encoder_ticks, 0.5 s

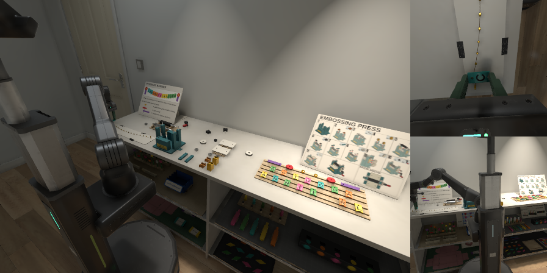R joints -62 66 36 0 79 152, 450 605 55, 0 -1 -100, -100 -1 0, 45. Torso joints 401. Base. Camera -313 -695 654, 75 45 -49, 52 -86 1
1339,2800,2452,2049,2943,3776,45,401,0,0,2048

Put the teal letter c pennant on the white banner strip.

1337,2826,2456,2053,2907,3776,35,401,0,0,2048
